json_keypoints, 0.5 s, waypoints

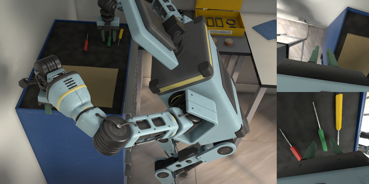R 448 -321 988, 1 0 -100, -100 -6 -1, 45. L 586 258 1086, 17 1 -99, 1 -100 -1, 26. Base. Camera 221 958 1961, 3 -68 -73, -100 -7 3
{"right": {"points": [447.5, -320.8, 1108.4, 480.8, -318.7, 988.6, 416.0, -322.8, 988.1]}, "left": {"points": [566.6, 257.4, 1204.6, 586.7, 235.1, 1086.1, 586.3, 281.2, 1086.3]}, "base": [0.0, 0.0, 0.000]}

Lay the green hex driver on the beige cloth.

{"right": {"points": [447.6, -320.6, 1088.2, 480.9, -318.4, 968.5, 416.0, -322.5, 968.0]}, "left": {"points": [566.6, 257.3, 1204.5, 586.7, 235.1, 1086.0, 586.3, 281.2, 1086.3]}}
